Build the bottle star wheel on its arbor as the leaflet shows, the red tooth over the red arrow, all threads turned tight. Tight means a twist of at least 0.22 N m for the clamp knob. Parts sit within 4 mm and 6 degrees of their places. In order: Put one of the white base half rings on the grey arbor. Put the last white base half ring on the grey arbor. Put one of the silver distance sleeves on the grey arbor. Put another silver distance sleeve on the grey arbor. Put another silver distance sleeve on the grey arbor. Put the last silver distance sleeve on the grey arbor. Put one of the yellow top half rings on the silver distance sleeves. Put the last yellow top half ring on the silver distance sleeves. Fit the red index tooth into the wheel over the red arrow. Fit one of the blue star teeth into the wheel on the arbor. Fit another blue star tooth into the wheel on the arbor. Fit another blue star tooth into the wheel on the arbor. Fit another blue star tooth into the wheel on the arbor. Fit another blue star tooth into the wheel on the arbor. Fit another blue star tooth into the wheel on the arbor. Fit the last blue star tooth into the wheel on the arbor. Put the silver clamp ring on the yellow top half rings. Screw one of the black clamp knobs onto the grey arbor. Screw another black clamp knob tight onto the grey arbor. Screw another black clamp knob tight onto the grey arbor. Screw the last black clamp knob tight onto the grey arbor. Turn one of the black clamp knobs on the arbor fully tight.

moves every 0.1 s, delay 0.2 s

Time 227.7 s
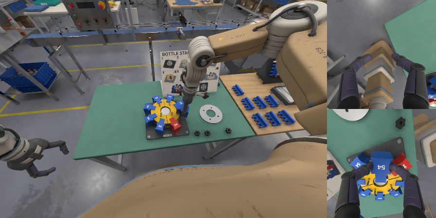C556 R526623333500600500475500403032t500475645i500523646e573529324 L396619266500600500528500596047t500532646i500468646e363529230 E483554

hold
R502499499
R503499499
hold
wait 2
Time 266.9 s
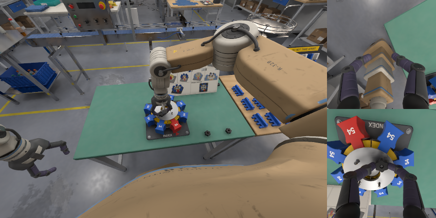C556 R495629330500600500401500489024t500480645i500521646e543537321 L396620267500600500528500596047t500532646i500468646e364530231 E483554

R502498500500555500500
R502498500500551500500t500525489i500463481
R502498500500532500500t500509497i500486496
Rt500499500i500501500
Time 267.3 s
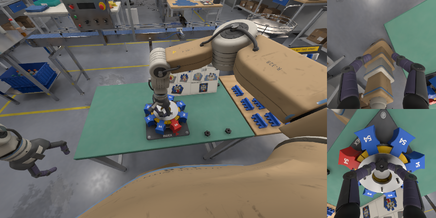C556 R495630330500600500425500566024t500480645i500520646e543538322 L396620267500600500528500596047t500532646i500468646e364530231 E483554

R502498499501496500500t500497500i500503500
R502499499501486500500t500496500i500505500
R501499499500470500500t500495500i500506500e495492499
R500498498499455500500t500495500
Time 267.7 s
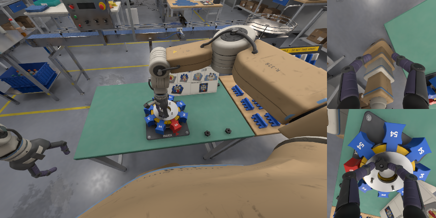C556 R495630330501600500444500583029t500477645i500523646e543539322 L396620267500600500528500596047t500532646i500468646e364530231 E483554

R500498498500448501500t500497500i500503500
R501498499500447501500i500501500
R502499499500447500500e494488497
R501499499500447500500
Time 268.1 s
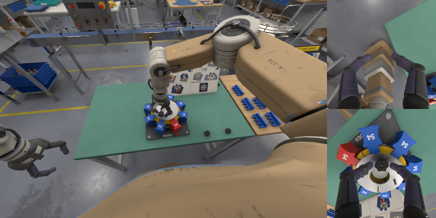C556 R495629330500600500407500537040t500471645i500528646e542535321 L396620266500600500528500596047t500532646i500468646e364530230 E483554

R501499499500446500500
R502499499500447500500
R502498499500448500500
R502498499500447500500
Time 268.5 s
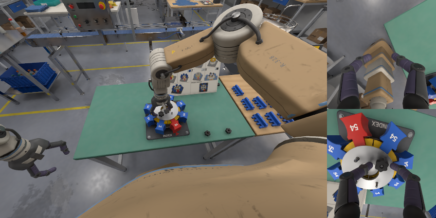C556 R495629330500600500409500459040t500471645i500528646e540530320 L396620267500600500528500596047t500532646i500468646e364530231 E483554

R501498499500447500500e497495498
R502499499500447500500e498499499
R501499499500448500500e499503500
R501499499500446500500
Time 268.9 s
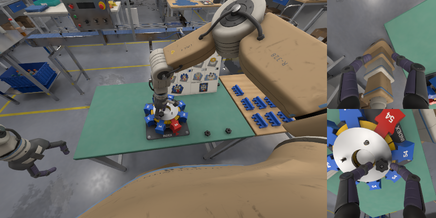C556 R495629330500600500465500406040t500471645i500528646e539527319 L396620267500600500528500596047t500532646i500468646e364530231 E483554

R502499500500446500500e499502500
R502498500500447500500e501502501
R502499499500448500500
R501499499500447500500e497501499
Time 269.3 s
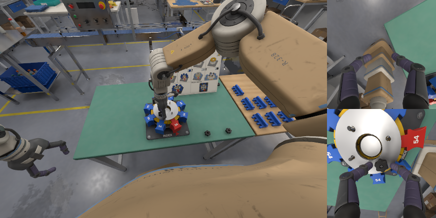C556 R495629330500600500543500409040t500471645i500528646e539526319 L396620267500600500528500596047t500532646i500468646e364529230 E483554

R501499499500446500500e501503501
R501499499500446501500e499502500
R501498499500447501500e500500500
R502498499500446500500e499502500
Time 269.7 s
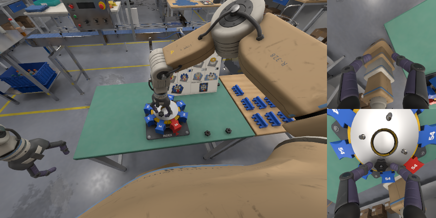C556 R495629330501600499594499467040t500471645i500528646e539527319 L396620267500600500528500596047t500532646i500468646e364530231 E483554

R502499499500447500500
R501499499500446500500e497501499
R501499499501446500500e501503501
R502499499500450501500t500505500i500494500
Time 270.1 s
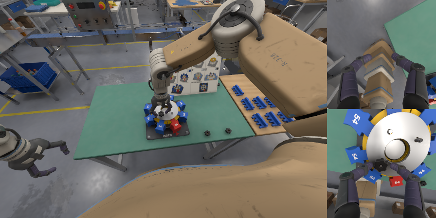C556 R495629330500600499590500544040t500471645i500528646e538526319 L396620267500600500528500596047t500532646i500468646e364530230 E483554

R502499499500466500500t500511500i500488500
R502498500500485500500
R501498499500495500500t500506498i500489496
Rt500517492i500473487
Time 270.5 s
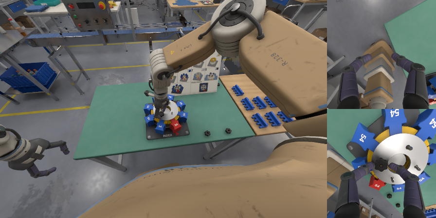C556 R495629330501600500542500591031t500476646i500524647e538526318 L396620267500600500528500596047t500532646i500468646e364530230 E483554

Rt500529484i500458474
Rt500531483i500457472
R501498499500504500500t500533483i500455472
R502498500500522500500
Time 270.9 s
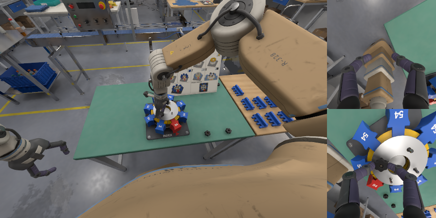C556 R495629330501600500538500593025t500478645i500520646e538525318 L396620267500600500528500596047t500532646i500468646e364530230 E483554

R502498500500540501500
R502498500500549501500
R502498499500552500500
R502498499500551500500
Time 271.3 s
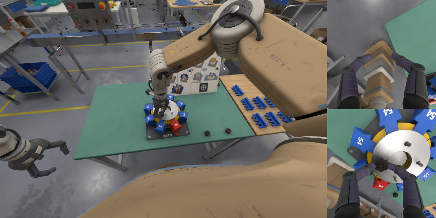C556 R495629330500600500564500577024t500479645i500520646e539527319 L396620267500600500528500596047t500532646i500468646e364530231 E483554

R502498499500552500500
R502498499500551500500
R502498499500551500500
R502498499500551500500
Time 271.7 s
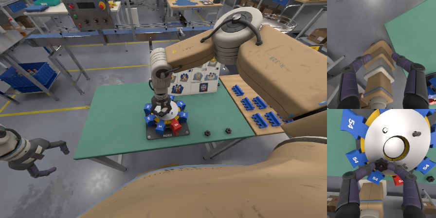C556 R495629330500600500599500511024t500479645i500520646e542533321 L396620267500600500528500596047t500532646i500468646e364530231 E483554

R502498499500551500500e500506501
R502498499500552500500
R502498499500551500500e497499500
R502498499500552500500
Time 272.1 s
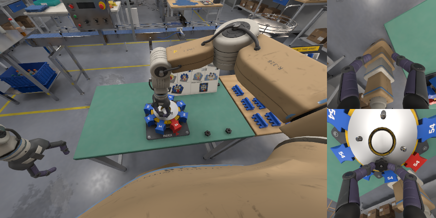C556 R495629330500600500580500439024t500479645i500520646e543537321 L396620267500600500528500596047t500532646i500468646e364530230 E483554

R502498500500551500500e497499500
R502498499500552500500e498499499
R502498499500551500500e497498500
R502498500500551500500
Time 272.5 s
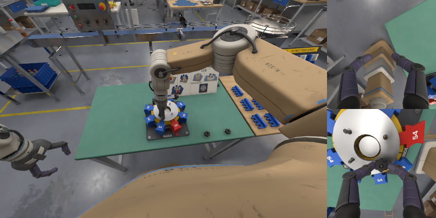C556 R495631330499600500515500401024t500479645i500520646e543539321 L396621266500600500528500596047t500532646i500468646e364530231 E483554

R502498500500551500500e497500500
R502498499500550500500e497497500
R502498499500552500500e497499500
R502498500500552500500e497500500
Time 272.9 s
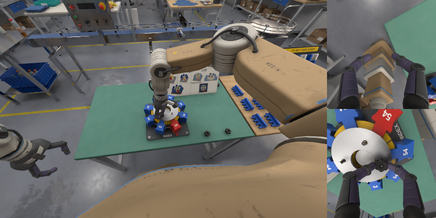C556 R494630330499600500443500418024t500479645i500521646e543538322 L396621267500600500528500596047t500532646i500468646e364530231 E483554

R502498500500552500500e497499499
R502498500500551500500e497498499
R502498500500551500500
R502498500500552500500e498501500
